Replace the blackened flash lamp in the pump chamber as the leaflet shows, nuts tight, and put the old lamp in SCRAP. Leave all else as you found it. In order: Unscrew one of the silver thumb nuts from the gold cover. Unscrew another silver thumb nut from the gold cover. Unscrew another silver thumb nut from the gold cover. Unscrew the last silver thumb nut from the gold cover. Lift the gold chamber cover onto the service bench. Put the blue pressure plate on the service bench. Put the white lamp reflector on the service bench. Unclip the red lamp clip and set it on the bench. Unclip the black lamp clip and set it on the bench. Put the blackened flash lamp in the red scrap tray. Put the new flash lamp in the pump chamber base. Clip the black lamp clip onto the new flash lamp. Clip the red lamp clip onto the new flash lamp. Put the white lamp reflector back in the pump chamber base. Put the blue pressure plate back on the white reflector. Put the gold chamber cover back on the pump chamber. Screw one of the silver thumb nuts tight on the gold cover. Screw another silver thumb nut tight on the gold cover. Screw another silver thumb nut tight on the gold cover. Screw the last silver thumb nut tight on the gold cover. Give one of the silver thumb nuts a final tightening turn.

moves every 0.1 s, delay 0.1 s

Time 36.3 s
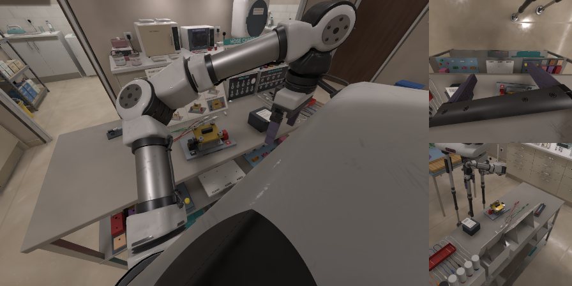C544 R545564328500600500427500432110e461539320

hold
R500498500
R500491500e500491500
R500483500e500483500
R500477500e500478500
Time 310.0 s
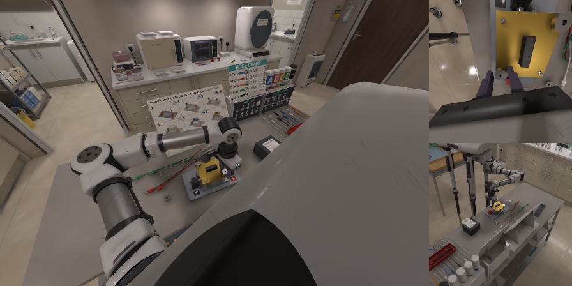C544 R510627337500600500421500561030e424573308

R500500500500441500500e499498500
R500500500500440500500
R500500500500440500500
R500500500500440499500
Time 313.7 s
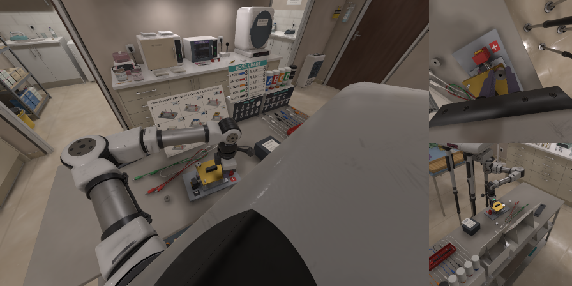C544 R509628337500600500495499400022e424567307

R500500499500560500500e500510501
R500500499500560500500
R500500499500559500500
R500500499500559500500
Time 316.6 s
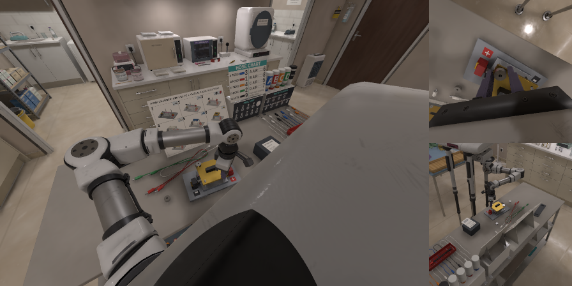C544 R510628337499600500493500400030e424567307

R500500500500440500500
R500500500500440500500
R500500500500440500500
R499500500500441500500
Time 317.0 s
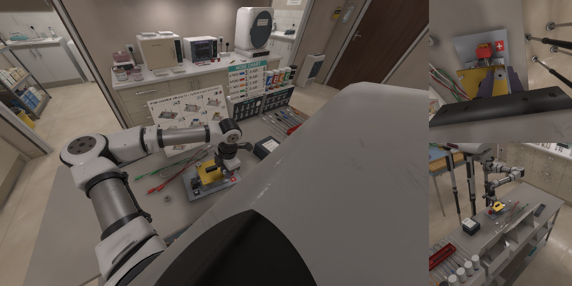C544 R510628337499600499574500432030e425563307

R500500500500441500500
R500499500501440500500e501493499
R500499500501440500500
R500500500500440499500
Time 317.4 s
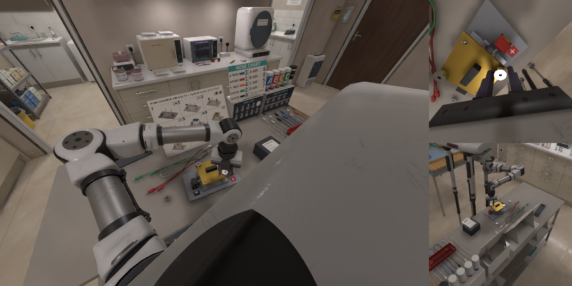C544 R510628337499600500599501515030e425560307

R500501500500440500500
R500500500500441500500
R500500500500441500500
R500500500500440500500
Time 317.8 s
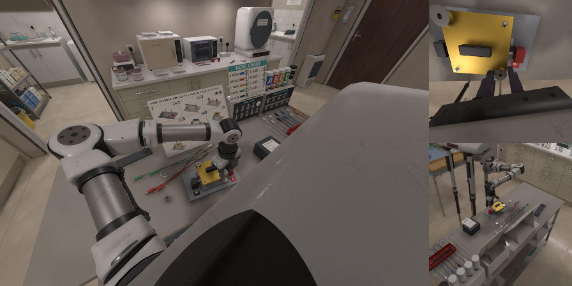C544 R509628337499600500550501587030e426554306

R500500500500444500500
R500500500500465500500
hold
R500500500
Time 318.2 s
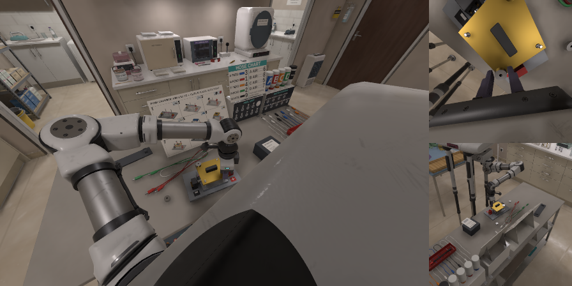C544 R509628337499600500499500600030e427550305

R500500500500500500500
hold
hold
R500500500500500500481
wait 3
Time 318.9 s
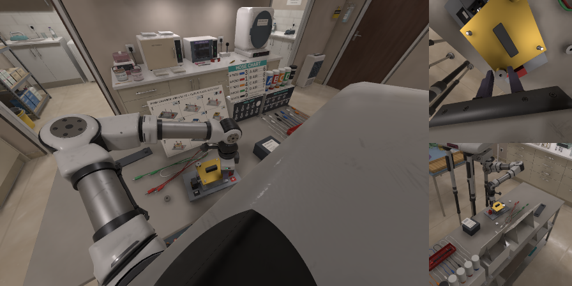C544 R509628337499600500498500600024e427550305

hold
hold
R500500499500503500500
R500500499500514500500
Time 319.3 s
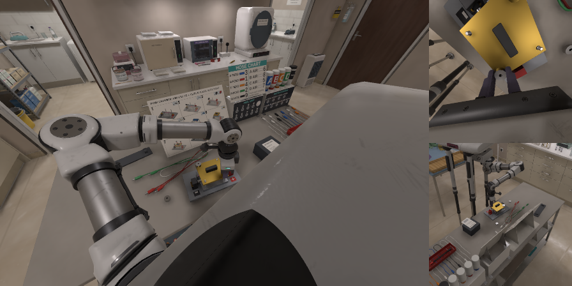C544 R509628337499600500500500600023e427550305

R500500499500528500500
R500500499500544500500e497513502
R500500499500555500500
R500500499500559500500
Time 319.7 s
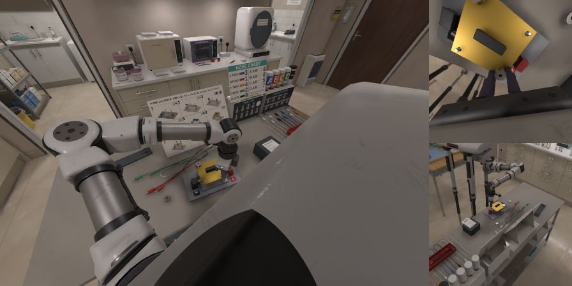C544 R509628337499600500556500583022e426555306

R500500499499560500500
R500500499499561500500
R500500499500561500500e499514502
R500500499500560500500
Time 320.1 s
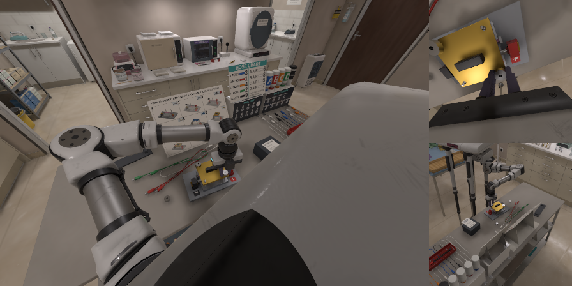C544 R510628337500600500600500497022e425560306

R500500499500560501500
R500500499500561501500
R500500499500561501500e499512502
R500500499500560501500
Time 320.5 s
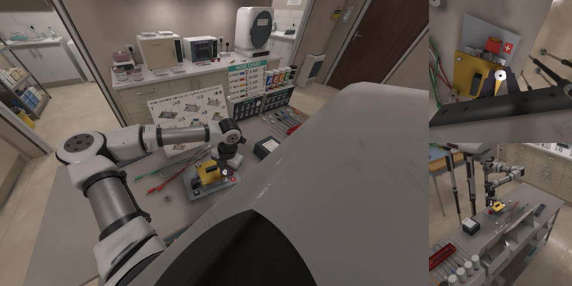C544 R510628337500600500560500420022e424565307

R500500499500560501500
R500500499500561501500
R500500499500561501500
R500500499500560501500e501510502
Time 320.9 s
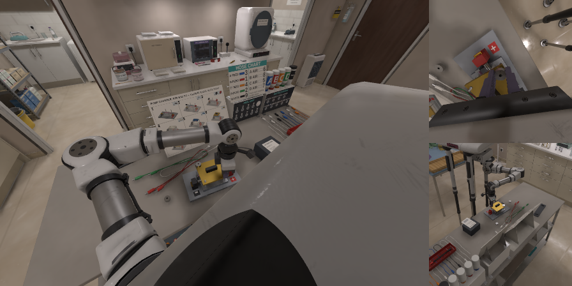C544 R510628337500600500475500403022e424568307

R500500499500558501500
R500500500500549500500
R500500500500539500500
R500500500500534501500
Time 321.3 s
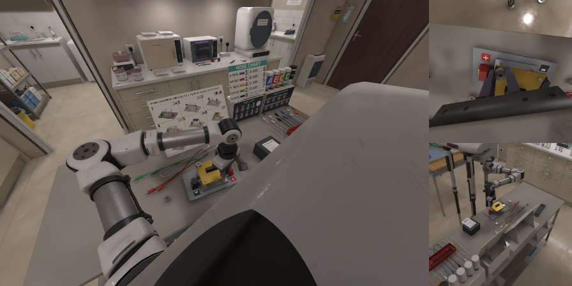C544 R510628337500600500419500441022e424571308

R500500500500532501500
R500500500500532500500
R500500500500532500500
R500500500500532500500e501507501
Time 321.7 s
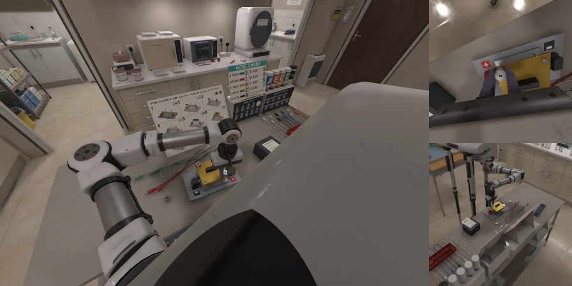C544 R510628337500600500402500479022e424572308

R500500500500532500500
R500500500500532501500
R500500500500531501500
R500500500500524500500
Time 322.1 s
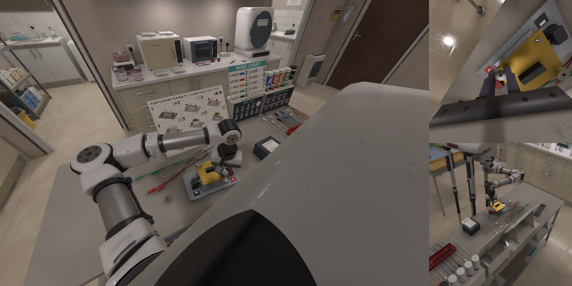C544 R510629337499600500403499525022e424574308

R500500500500516500500
R500500500500499500500
hold
R500500500500497500500
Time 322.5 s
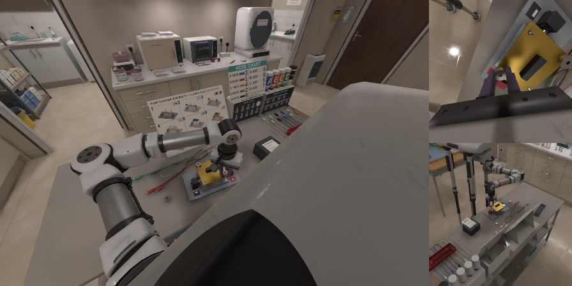C544 R510629337499600500405500532022e424574308

hold
hold
R500500500500499500514
hold
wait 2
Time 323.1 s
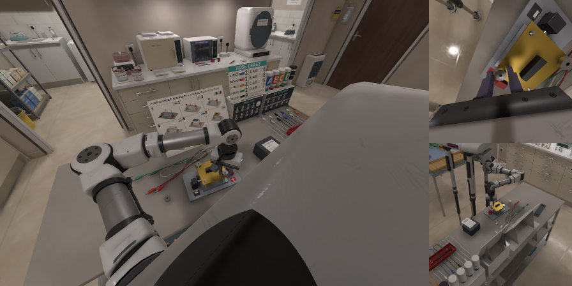C544 R510629337499600500405500532036e424574308

hold
R500492500500498500500
R499482500500496500500
R491479497500486500500
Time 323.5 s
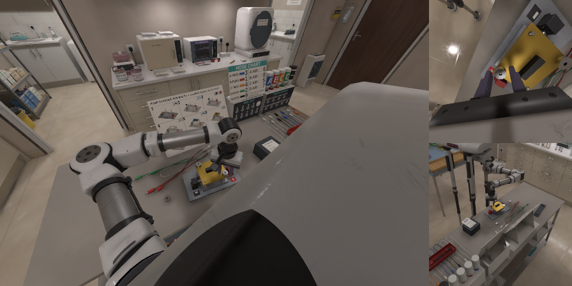C544 R509625337499600500404500529036e424572308

R479482493500473500500
R468489489500463500500
R461495487500458500500
R457500486500455500500
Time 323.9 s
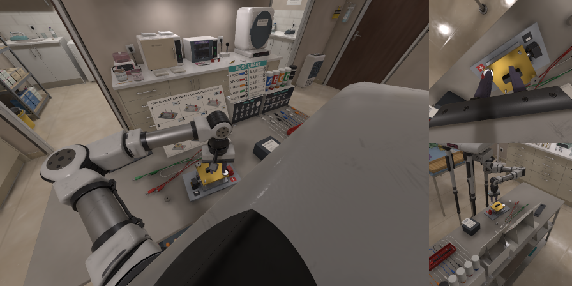C544 R495620332499600500404499470036e415567296

R454502485500452500500
R452503484499451500500
R452505484499451500500
R453508484500450500500
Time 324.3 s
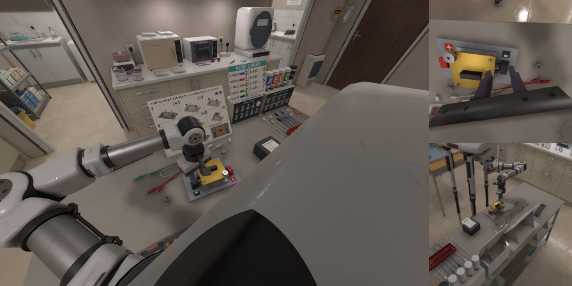C544 R474622325499600499449499414036e403566274

R454510484501450500500
R455514485500451500500
R457520486500451500500e492509454
R466525489500454500500
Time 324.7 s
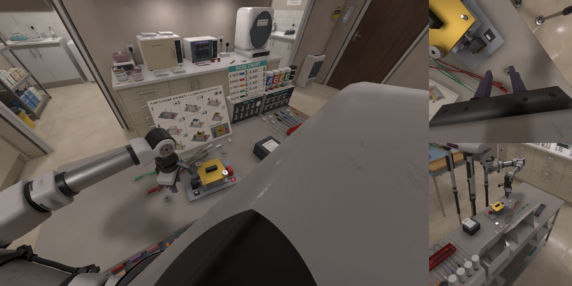C544 R457628320500600500513500401036e397567252

R476528492500460500500
R486524495500471501500
R494517498500481501500
R498509500500490500500
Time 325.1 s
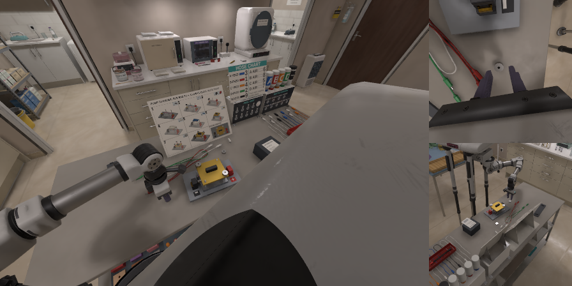C544 R450638317499600499556500417036e396571245

R500503500
hold
hold
R498507501
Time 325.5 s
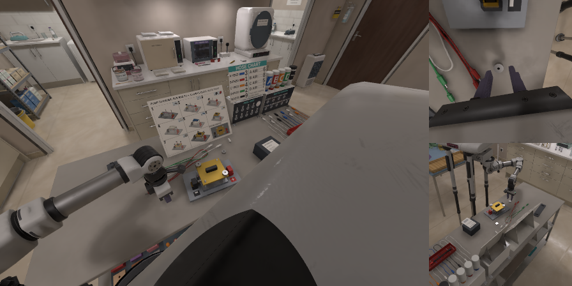C544 R450639317500600499558500419036e396572245

R497514503501501501500
R498516502
R499514501500501500500
R499512500
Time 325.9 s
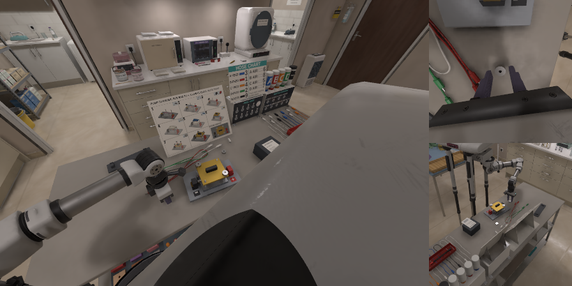C544 R449645318499600500557500418036e396575245

R500509500
R500505500
hold
hold
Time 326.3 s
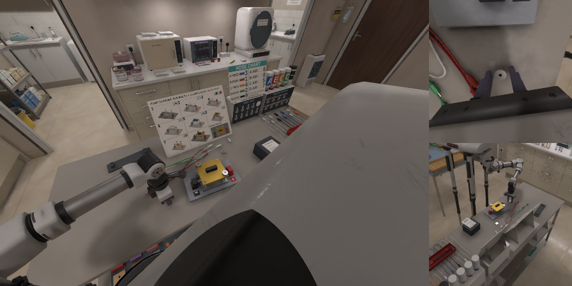C544 R449647318499600500557500418036e396576246

hold
R500500500500500500482
hold
hold
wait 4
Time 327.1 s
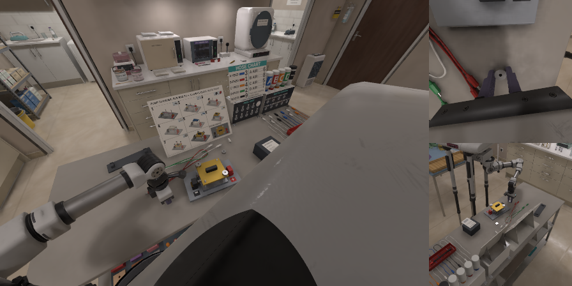C544 R449647318499600500557500418024e396576246

hold
R500493500500493500500
R501480500500482500500
R502468500500469500500
R504459501501456500500
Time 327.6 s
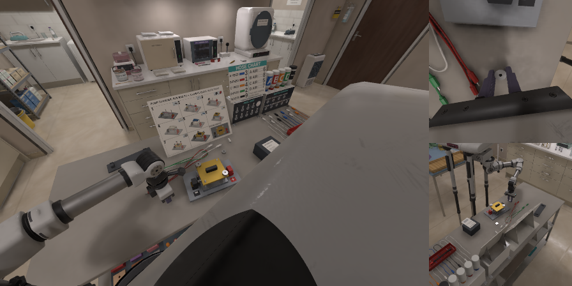C544 R449639318499600500576501436024e396572245

R509456502501448499500
R514457504500446499500
R522461506500445499500
R530468508500445500500
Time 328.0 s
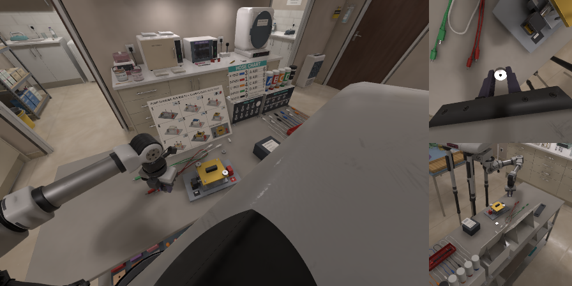C544 R456621319499600500600501510024e398560249

R537478510500445500500
R542488511500445499500
R545496512501445499500
R545502512501445499500
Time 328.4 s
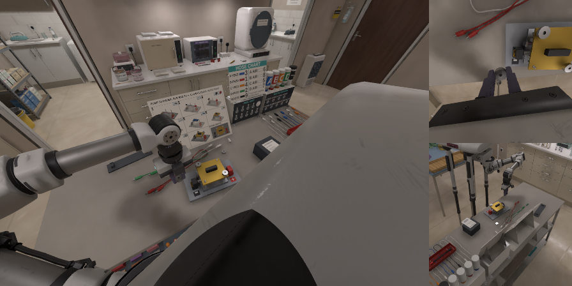C544 R473615324499600500560501580024e406545266

R542509511500447499500e519492543
R536516509500450499500e510520543
R525520507501460499500e507522533
R511520503500477500500
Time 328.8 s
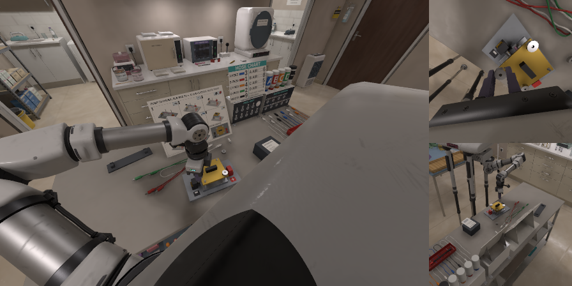C544 R487619328499600499499501600024e412547283

R503514500500490500500
hold
hold
hold
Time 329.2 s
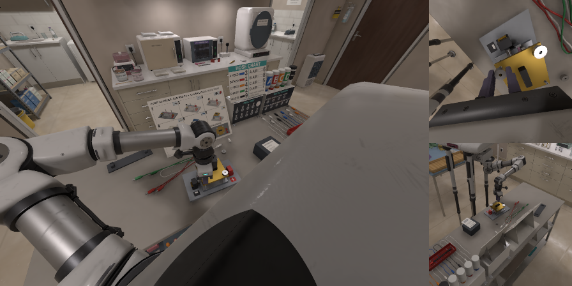C544 R489624328499600500485500599024e412548285

hold
R500501500
R500504501
R500505501
R500505501
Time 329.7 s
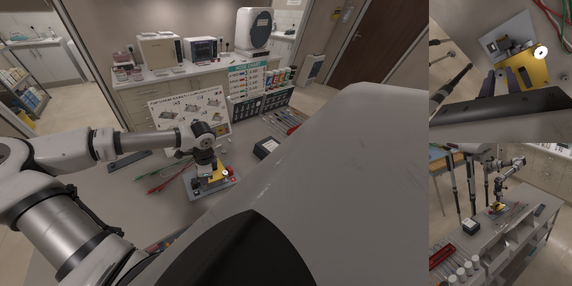C544 R489626328499600500485500599024e412548285

R500506500
R501508500
R501506500
R500500500
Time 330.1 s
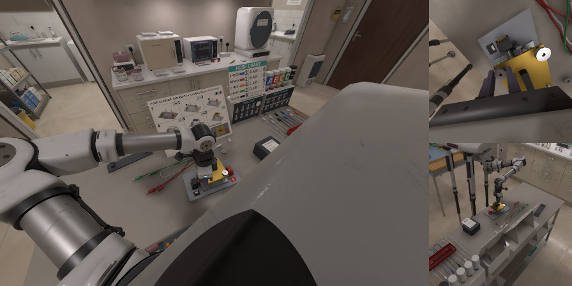C544 R489628329499600499485500599024e412549286

hold
hold
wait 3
R501500501500521500500
R501500501500542500500
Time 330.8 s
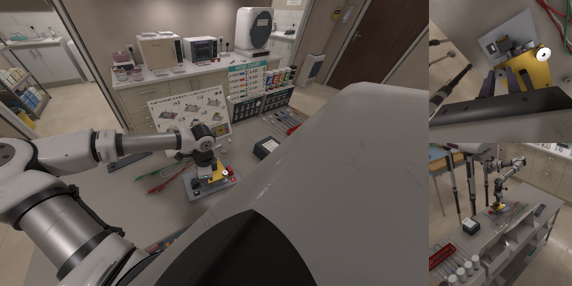C544 R489628328499600499488500599024e412550286

R501500501500554500500
R501500501500558500500e495517502
R501500501500560500500
R501500501500560500500
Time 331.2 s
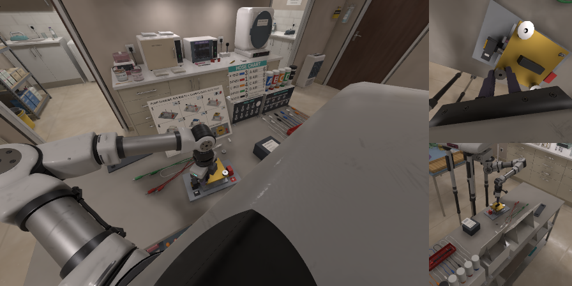C544 R489628328499600500572501569024e411556286

R501500501500560500500
R501500501499560500500e497516502
R501500501499560500500
R501500501500561500500
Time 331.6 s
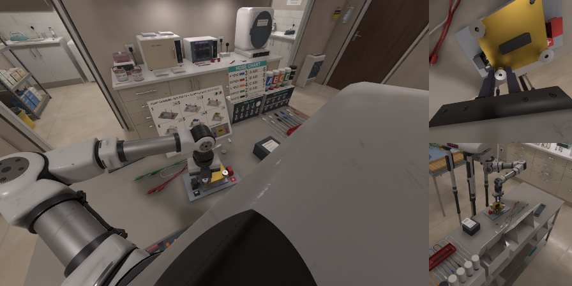C544 R489628328499600499599501487024e409562287

R501500501500561500500
R501500501500560500500
R501500501500560500500
R501500501500560500500e498513501
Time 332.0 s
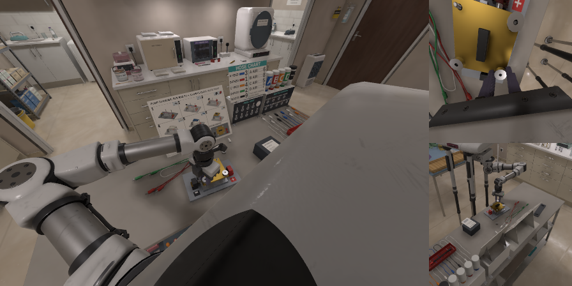C544 R489628328499600500552500414024e409565287

R501500501500560500500
R501500501500560500500
R501500501500561500500
R501500501500561500500e501510502
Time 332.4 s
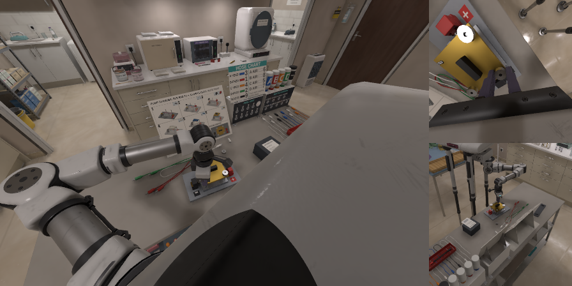C544 R489628328499600500476500403024e409570288

R501500501500560500500
R501500501500560500500
R501500501500560500500
R501500501500560500500e500509501
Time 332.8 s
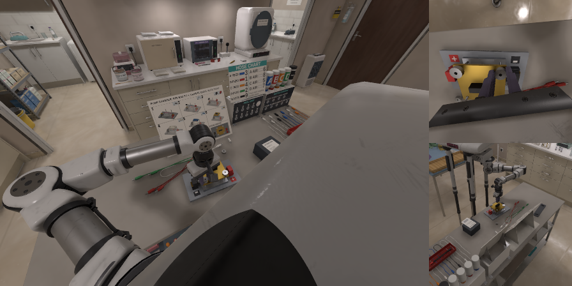C544 R489628328500600500409500458024e408573288

R501500501500560501500
R501500501500561501500
R501500501500561500500e500508501
R501500501500556500500
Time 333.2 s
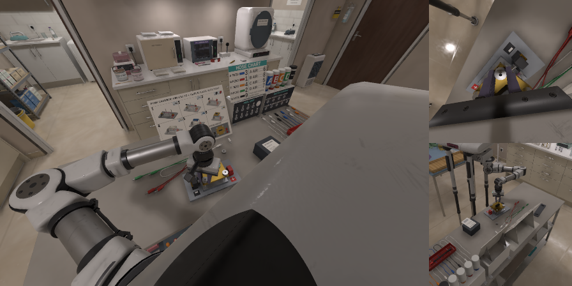C544 R489628328499600500411500545024e408576288

R501500501500535500500
R501500501500513500500
hold
hold
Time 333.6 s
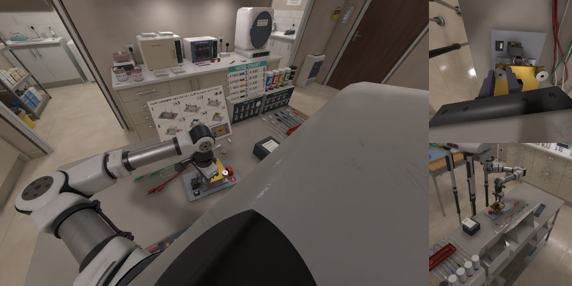C544 R489628328499600499437500578024e409577288

R500500500
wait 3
R501500501500500500510
R501500501500497500506
R501500501500487500500
R501500501500475500500
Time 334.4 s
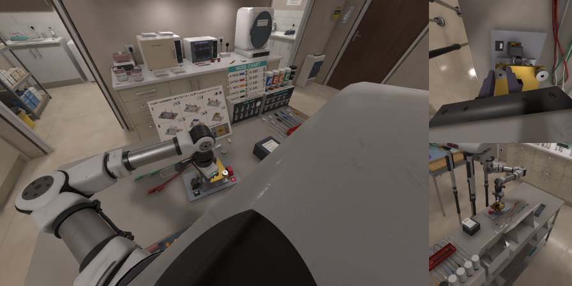C544 R489628328499600499434500575028e409577289

R500500500501459500500
R500500500501447500500
R500500500500442500500
R500500500500440499500
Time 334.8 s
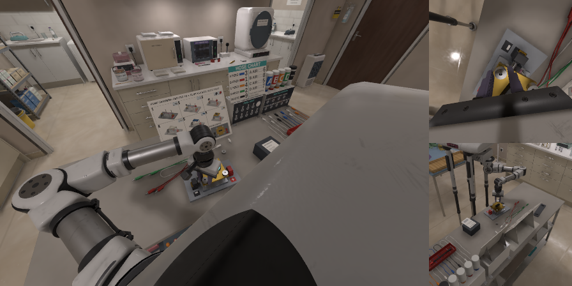C544 R489628329499600500400499509030e409574288

R500500500500440499500
R500500499500440500500e500497500
R500500500500440500500
R500500500500440500500
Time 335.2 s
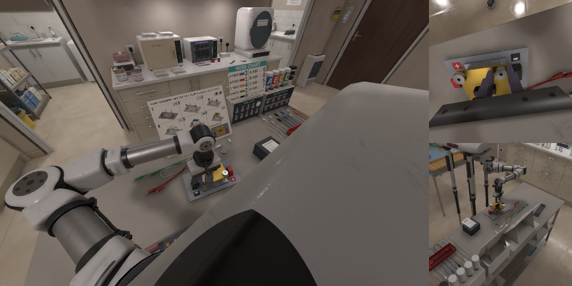C544 R489628328499600500432499427030e409572288

R499500500500440500500
R500500500501441499500
R500500500501441500500
R500500500500440500500
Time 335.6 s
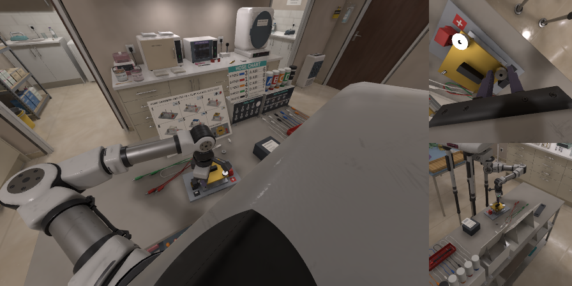C544 R489628329499600500503500400030e409568288

R501500500500440499500
R500500500500440499500
R500500500500440500500
R500499500500441500500
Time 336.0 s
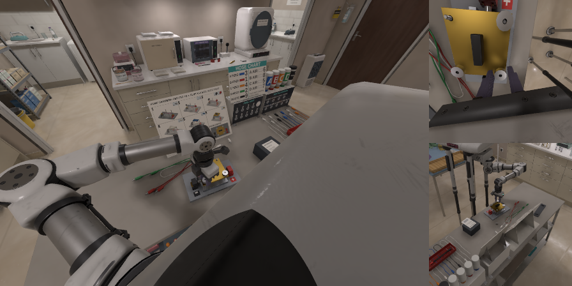C544 R489628329500600499580500440030e409563287

R500499500501441500500
R500500500501440500500e501492499
R500500500500440500500
R500500500500444500500
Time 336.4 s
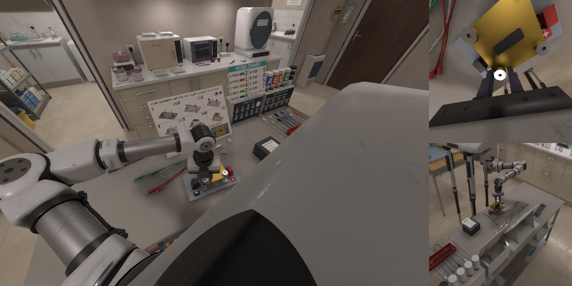C544 R489628329499600500597501525030e410559287

R500500500500465500500
hold
hold
R500500500500500500500
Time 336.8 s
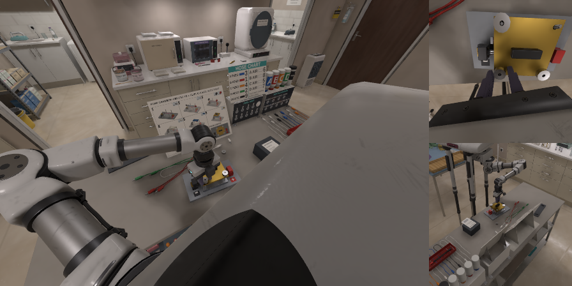C544 R489628329499600500578501563030e410557287

R500500500
R500500500500500500488
R500500500500501500500
R500500500500503500500
R500500500500513500500
R500500500500525500500
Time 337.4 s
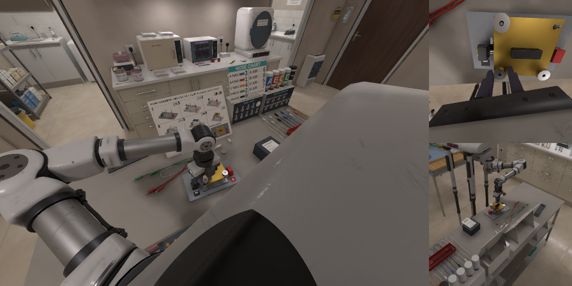C544 R489628328499600499583501556024e410558287

R501500501500541500500
R501500501500553500500
R501500501500559500500e497514501
R501500501500560500500
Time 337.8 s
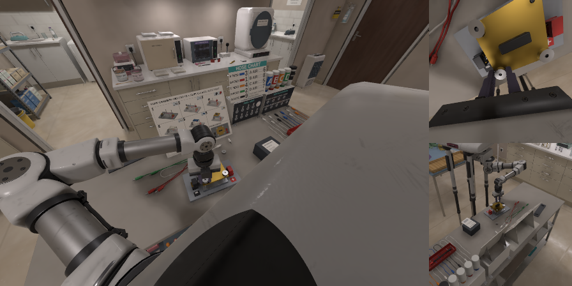C544 R489628328499600500600501499024e409562287

R501500501500560500500
R501500501500561500500
R501500501500561500500
R500500500499560500500e498514501
